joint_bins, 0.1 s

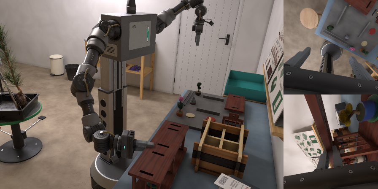R joints 33 52 -69 43 39 47 -4, 632 -524 146, 86 51 0, 0 0 -100, 12. L joints 150 55 -125 136 -79 34 -166, 360 359 424, 0 0 -100, 50 -87 0, 110. Torso joints 882. Base. Camera 1085 -1185 732, -56 72 -40, 78 63 4

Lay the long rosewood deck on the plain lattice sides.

128 126 129 125 128 130 128 0 128 128 128 128 128 128 128 255 128 128 128 128
